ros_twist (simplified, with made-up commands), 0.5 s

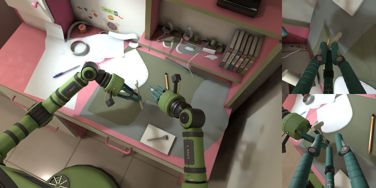R 596 -206 193, 41 72 -56, 87 -50 0, 29. L 574 -144 103, 6 -88 -48, -77 26 -58, 11. Camera 210 -325 1072, 37 17 -92, 42 -91 0

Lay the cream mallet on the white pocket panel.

right_twist: {linear: {x: 0.000, y: 0.000, z: 0.001}, angular: {x: 0.00, y: 0.00, z: 0.00}}
right_gripper: {position: 0.029}
left_twist: {linear: {x: 0.037, y: 0.029, z: -0.008}, angular: {x: -0.18, y: 0.51, z: 0.47}}
left_gripper: {position: 0.000}
